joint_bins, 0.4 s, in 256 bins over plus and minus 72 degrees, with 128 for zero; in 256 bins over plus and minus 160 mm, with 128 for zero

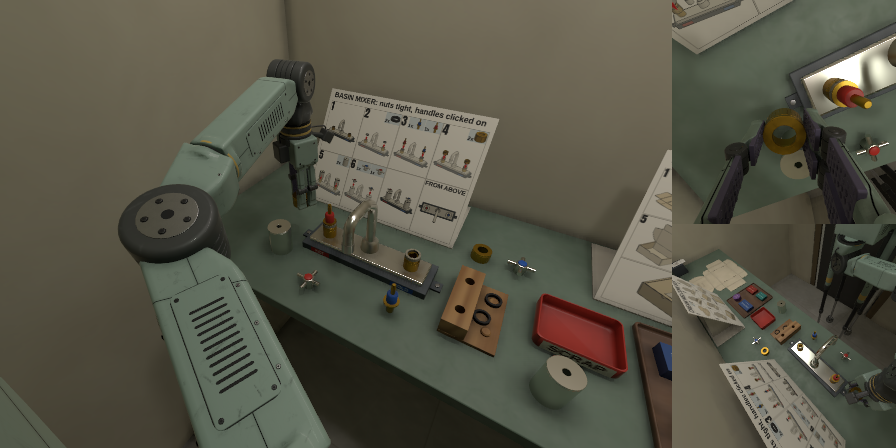R joints -73 103 85 61 81 101 36, 702 423 114, 0 0 -100, -43 -90 0, 39. Torso joints 583. Base. Head 31 40. Camera 229 44 523, 66 40 -64, 52 -86 0

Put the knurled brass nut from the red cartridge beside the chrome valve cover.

129 124 128 122 133 127 217 53 128 128 128 128 128 128
